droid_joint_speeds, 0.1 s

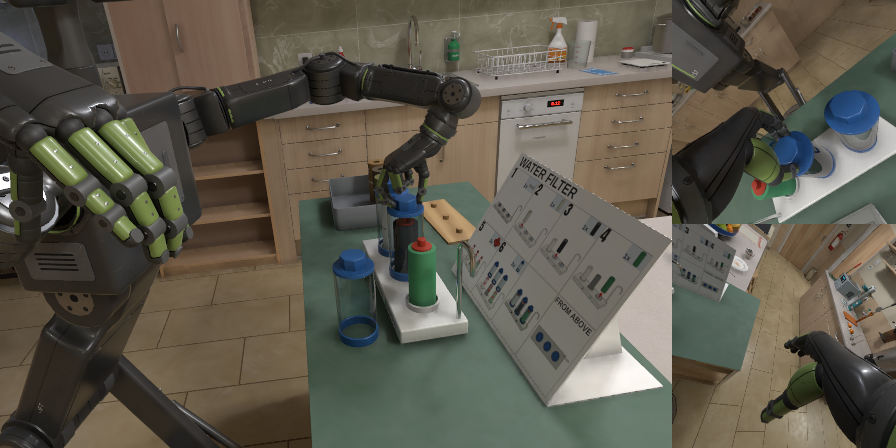R joints 37 111 8 116 112 -88 27, 309 -383 462, 0 0 -100, 100 0 0, 96, tips 15 -12 123, 21 106 124, 4 106 125, -13 107 122, -28 104 102. L joints 100 36 -108 64 127 -111 -138, 473 270 211, 0 0 -100, 97 23 0, 40, tips 15 -18 124, 24 -72 125, 6 -72 125, -10 -43 56, -22 -42 51. Torso joints 438. Base. Camera 543 -652 595, -21 88 -42, 98 19 -9

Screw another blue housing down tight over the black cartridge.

[0.00, 0.00, 0.00, 0.00, 0.00, 0.00, 0.00, 0.00, 0.000, 0.000, 0.000, 0.000, 0.000, 0.000, 0.000, 0.000, 0.000, 0.000, 0.000, 0.000, 0.000, 0.000, 0.000, 0.00, 0.07, 0.02, 0.07, 0.04, 0.07, 0.11, 0.58, -0.001, 0.056, 0.005, 0.005, -0.037, 0.004, 0.002, -0.027, 0.006, 0.000, 0.000, 0.000, 0.000, 0.000, 0.000, 0.000, 0.000, 0.000, 0.00]
